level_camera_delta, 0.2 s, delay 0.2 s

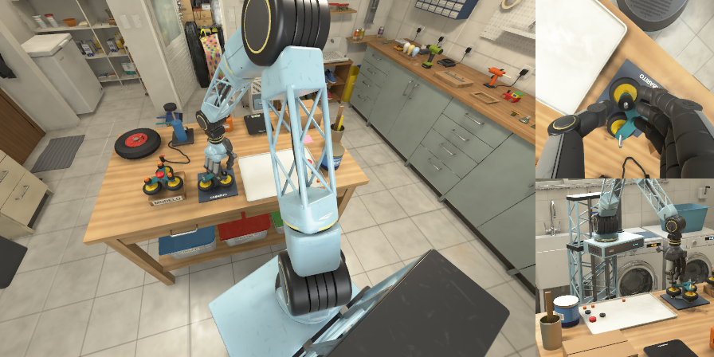R -203 702 651, 0 100 0, -67 0 -74, 36, tips 0 -31 176, 30 28 178, 0 29 178, -30 28 178. Camera 1710, 0 76 65, 100 0 0

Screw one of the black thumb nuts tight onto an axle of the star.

R498501500500409501501t500499500i500500500m500500500r500500500
